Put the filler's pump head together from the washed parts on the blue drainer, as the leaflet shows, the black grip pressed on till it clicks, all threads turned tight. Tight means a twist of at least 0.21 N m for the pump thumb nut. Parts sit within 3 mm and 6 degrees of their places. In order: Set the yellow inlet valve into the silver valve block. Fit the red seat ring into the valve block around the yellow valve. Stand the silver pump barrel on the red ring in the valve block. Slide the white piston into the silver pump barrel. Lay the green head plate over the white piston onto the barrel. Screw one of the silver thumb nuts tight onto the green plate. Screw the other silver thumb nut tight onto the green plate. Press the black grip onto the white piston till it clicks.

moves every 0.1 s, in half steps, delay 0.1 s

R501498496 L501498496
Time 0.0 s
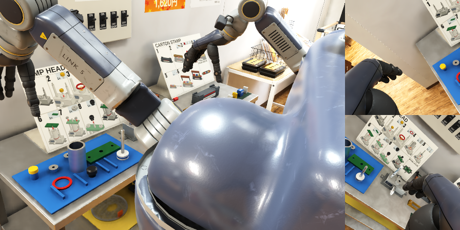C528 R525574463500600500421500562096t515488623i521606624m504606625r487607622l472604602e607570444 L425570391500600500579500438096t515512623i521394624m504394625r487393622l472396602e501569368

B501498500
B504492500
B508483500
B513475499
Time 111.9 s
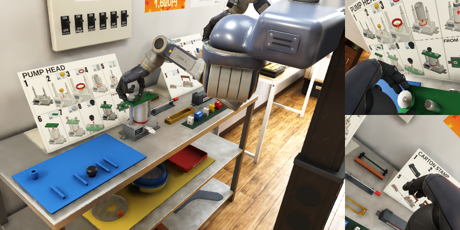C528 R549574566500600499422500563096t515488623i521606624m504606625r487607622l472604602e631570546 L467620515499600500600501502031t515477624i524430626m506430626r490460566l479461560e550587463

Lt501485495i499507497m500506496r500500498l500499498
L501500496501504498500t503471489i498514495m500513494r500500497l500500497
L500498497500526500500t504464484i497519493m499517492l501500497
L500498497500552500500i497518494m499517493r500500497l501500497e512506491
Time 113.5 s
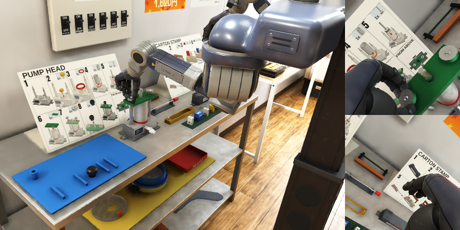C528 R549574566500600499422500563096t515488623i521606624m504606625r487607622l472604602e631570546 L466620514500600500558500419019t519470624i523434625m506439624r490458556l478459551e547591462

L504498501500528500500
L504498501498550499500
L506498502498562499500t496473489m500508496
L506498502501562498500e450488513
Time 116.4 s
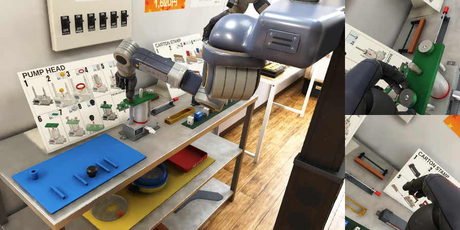C528 R549574566500600499422500563096t515488623i521606624m504606625r487607622l472604602e631570546 L466620515499600500515500401033t516477625i524429626m506429625r490459564l478461557e536589464

Lr500500502l501500502
L502486494t500508500i500492500m500492500r500500502l501500502
L503464490t500511500i500489500m500489500
L499458474500496500500r500501501
L489470454498492499500
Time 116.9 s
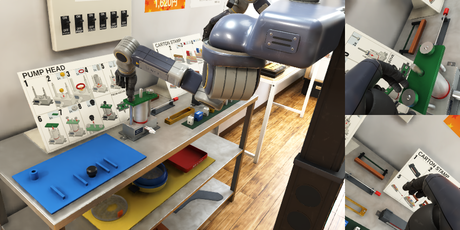C528 R549574566500600499422500563096t515488623i521606624m504606625r487607622l472604602e631570546 L466615513499600500515500401049t515485625i524421626m506421626r490459566l479461559e536588465

L479490434500486497500
L471508416501480498500e496514492
L471524406500476500500e501522486
L471534406500474500500e502528481
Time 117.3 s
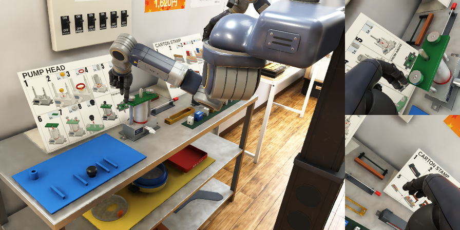C528 R549574566500600499422500563096t515488623i521606624m504606625r487607622l472604602e631570546 L461615498500600500528500404054t515488625i524418626m506418625r490460566l479461559e535591463

L471540406500470500500e500532480
L469544407500468500500e498532479
L470546410498470499500e498530479
L470548410497470500500e497526478
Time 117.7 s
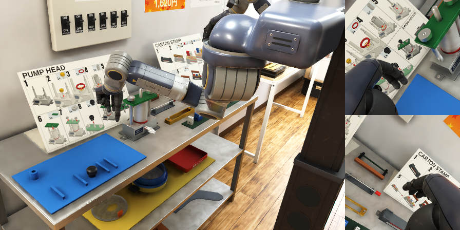C528 R549574566500600499422500563096t515488623i521606624m504606625r487607622l472604602e631570546 L455623480500600501546501411055t515488625i524418626m506418625r490460566l479461559e535597459

L471550411499472502500e497526478
L471552411500474500500e491526478
L474548418500478500500e487522480
L478544429500482500500e486520482
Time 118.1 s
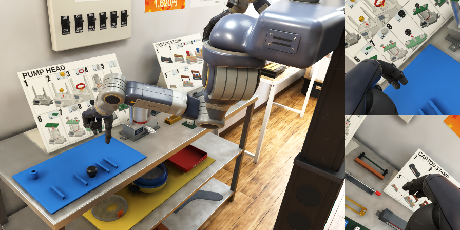C528 R549574566500600499422500563096t515488623i521606624m504606625r487607622l472604602e631570546 L449634461500600500564500423055t515488625i524418626m506418625r490460566l479461559e534602455

L481536441500488500500e486516485
L486528452500492500500
L491518468
hold
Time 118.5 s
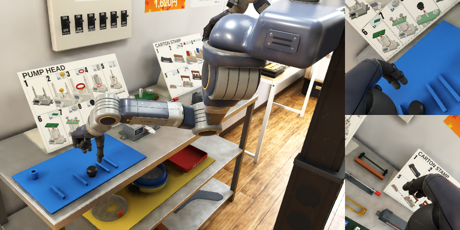C528 R549574566500600499422500563096t515488623i521606624m504606625r487607622l472604602e631570546 L444642448500600500572500430055t515488625i524418626m506418625r490460566l479461559e531606451

hold
hold
hold
hold
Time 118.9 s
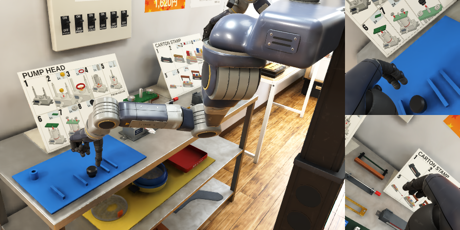C528 R549574566500600499422500563096t515488623i521606624m504606625r487607622l472604602e631570546 L444643447500600500572500430055t515488625i524418626m506418625r490460566l479461559e530607450

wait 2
L501518498t500493500i500505500m500505500
L501536498
L500542497499500502500i500505500m500505500
L500538497t500495500i500506500m500505500
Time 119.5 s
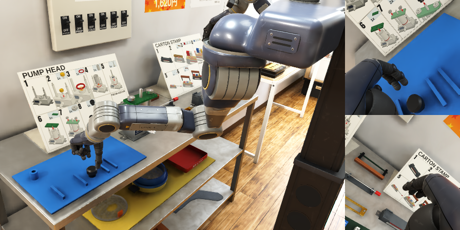C528 R549574566500600499422500563096t515488623i521606624m504606625r487607622l472604602e631570546 L444647447500600500572500430047t515483625i524422626m506422626r490460566l479461559e531608449

L500530497t500496500i500506500m500505500e505502496
L500522497t500496500i500506500m500505500
L501510498t500495500i500506500m500505500
Lt500495500i500506500m500505500
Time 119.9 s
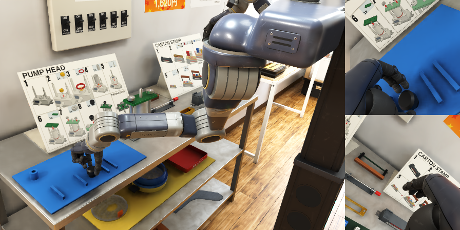C528 R549574566500600499422500563096t515488623i521606624m504606625r487607622l472604602e631570546 L444654447500600500572500431035t515478625i524429626m506427625r490460566l479461559e533609448

Lt500495500i500506500m500505500
L500500497t500499500i499501500m500506500
Lt500494499i499503499m500502499
Lt501487497i499506498m500504498r500500498l500499498
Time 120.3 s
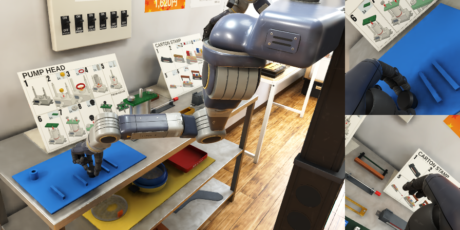C528 R549574566500600499422500563096t515488623i521606624m504606625r487607622l472604602e631570546 L444654447500600500572500430029t515477625i524433626m506433626r490460566l479461559e533609447

Lt501480495i499509498m500506497r500500497l501500497
Lt501480494i499510497m500507497l501500497
L501496498m500508497r500500497l501499497
L503482502i498511497m500509497r500500497l501500498
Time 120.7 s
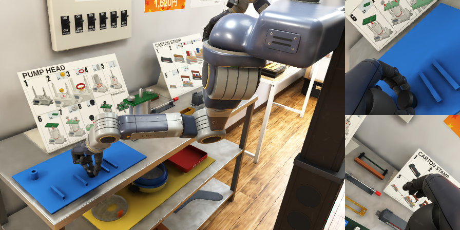C528 R549574566500600499422500563096t515488623i521606624m504606625r487607622l472604602e631570546 L444654447500600500572500430026t515474625i524433626m506432625r490460564l479461557e533609447

L504466511t502482495l500500498
L511450528r500500497l500500498
L519440549
L525434566r500499497l500499498e526466535
